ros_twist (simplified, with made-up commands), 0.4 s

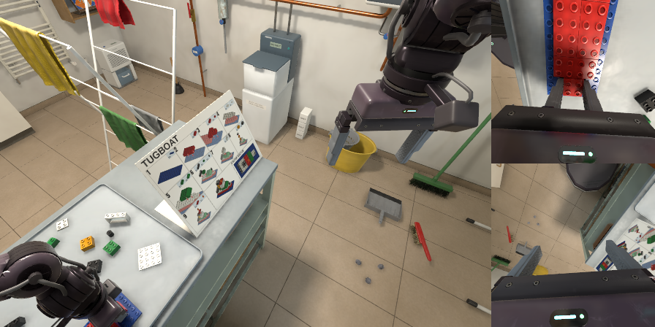R 387 -217 424, 0 0 -100, 0 100 0, 110. L 247 314 34, 0 1 -100, 59 81 1, 30. Base. Camera 132 -2 701, 66 -3 -75, -4 -100 0

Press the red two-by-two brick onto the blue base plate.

right_twist: {linear: {x: -0.002, y: -0.002, z: 0.000}, angular: {x: 0.00, y: 0.00, z: 0.00}}
right_gripper: {position: 0.110}
left_twist: {linear: {x: 0.005, y: 0.004, z: -0.025}, angular: {x: -0.01, y: -0.01, z: 0.00}}
left_gripper: {position: 0.000}
cmd_vel: {linear: {x: 0.000, y: 0.000}, angular: {z: 0.000}}
